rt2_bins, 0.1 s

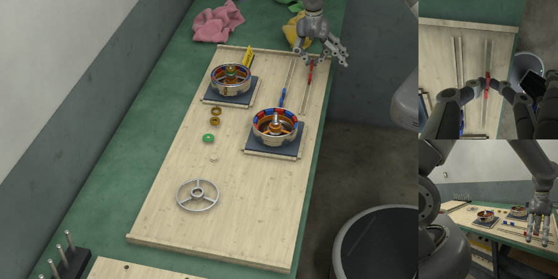R 535 -75 75, -5 -2 -100, -91 -41 5, 2, tips 0 -15 175, 30 116 164, 0 11 177, -30 116 164. Camera -224 1376 1174, 49 -56 -67, -78 -62 -6

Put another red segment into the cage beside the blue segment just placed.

0 123 141 141 127 127 151 255 128 128 128 128 126 129 128 128 128 128 126 129
